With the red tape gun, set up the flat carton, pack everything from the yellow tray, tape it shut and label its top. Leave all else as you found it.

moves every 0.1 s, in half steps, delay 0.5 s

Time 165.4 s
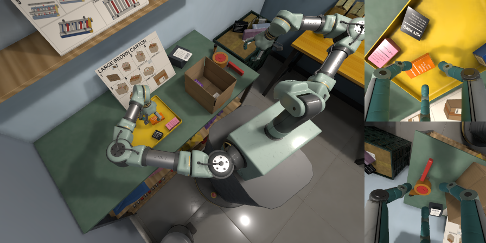C566 R593684436481594529416500446065t500460647i535520647m465520646e673634404 L449723358500600500415500448063t500540647i534480647m466480647e439659288

hold
hold
hold
hold
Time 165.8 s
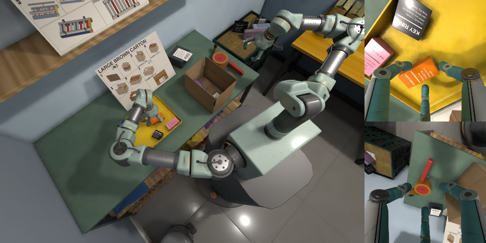C566 R592684436481594529416500446065t500460647i535520647m465520646e673634404 L450733358500600500414500448063t500540647i534480647m466480647e439664289

Lt500495500i496502500m504502500
Lt500488500i490506500m510506500
Lt500495499i495503499m505503499
Lt500497500i498501500m502501500
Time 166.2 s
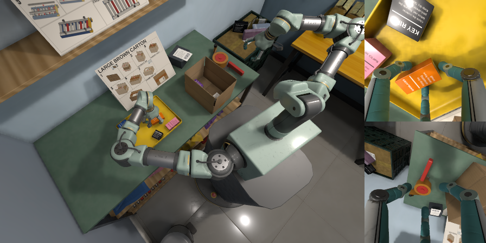C566 R593684436481594529416500446065t500460647i535520647m465520646e673634404 L450736358500600500414500448063t500540647i534480647m466480647e439666289

Lt500497499i498501499m502501499
Lt500491498i491505498m509505498
Lt500487496i485509495m515509495
Lt500486495i482510493m517510493
hold
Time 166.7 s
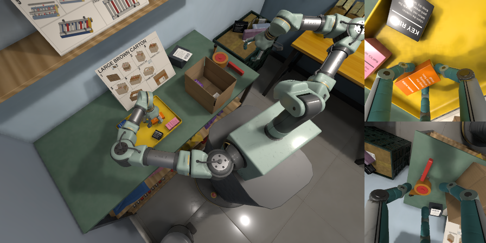C566 R593684436481594529416500446065t500460647i535520647m465520646e673634404 L450736358500600500414500448049t500532647i528484647m472484647e439666289

Lt500492497i482506493m517506493
Lt500493498i483505494
Lm518505494
Li483505494
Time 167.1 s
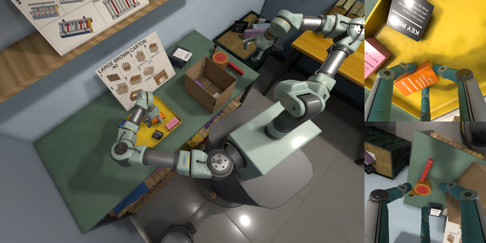C566 R593684436481594529416500446065t500460647i535520647m465520646e673634404 L450736358500600500414500448042t500526646i527486646m474486646e439666289

hold
Li482504493
L502492498t500494498i482504494
L500464498t500495498i483503495m516505494
L504428500i484503495
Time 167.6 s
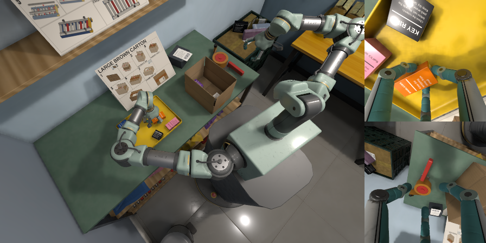C566 R593684436481594529416500446065t500460647i535520647m465520646e673634404 L450736358500600500414500448039t500524645i526488645m474487646e439666289

L524390512500498500500i484502495m516504494
L552366526500496500500t500496499i485502495m515504495
L580356542500494500500t500497499
L598354550500492500500
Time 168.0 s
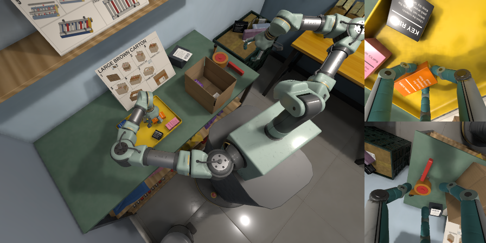C566 R593684436481594529416500446065t500460647i535520647m465520646e673634404 L450736358500600500414500448038t500523645i526487645m475486646e439666289

L608356556500492500500t500498499i486502495m514504495e534416590
L612358558500490500500t500499499m514503495e542412594
L614360560500490500500
L616362560500490500500t500498499i483503494m518505493
